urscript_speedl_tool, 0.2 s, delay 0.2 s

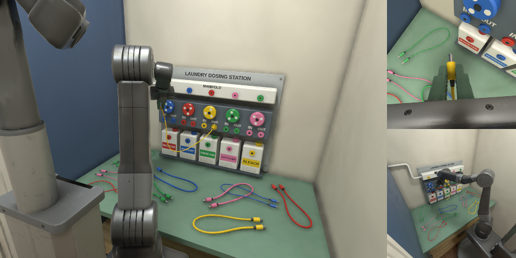R -155 282 1076, -16 83 54, 96 0 28, 11. Base. Camera 663, 1 35 94, 100 -4 0

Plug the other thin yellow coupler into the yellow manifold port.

speedl(in_tool([0.203, -0.007, -0.027, -0.70, 0.15, 0.96]), a=5)
rq_move(254)
set_base([0.000, 0.000, 0.00])
